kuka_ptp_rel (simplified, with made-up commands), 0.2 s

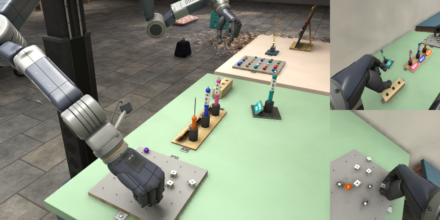R joints 65 52 -89 49 86 -36 -30, 554 -407 18, -2 14 -99, 100 10 0, 4, tips 15 32 124, 16 58 126, 7 43 72, -10 40 64, -21 39 58. L joints 67 24 -35 95 62 -92 -30, 451 301 205, 1 -41 -91, -93 33 -15, 18, tips 15 -23 124, 15 -71 126, 6 -43 74, -10 -40 66, -21 -39 59. Torso joints 703. Base. Camera 824 -792 487, -45 76 -47, 86 51 0

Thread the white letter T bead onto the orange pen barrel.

R: PTP_REL {A1 1.46, A2 1.03, A3 -0.77, A4 3.03, A5 -1.73, A6 -0.90, A7 3.06}
R: GRIP(0.0)
L: GRIP(18.1)
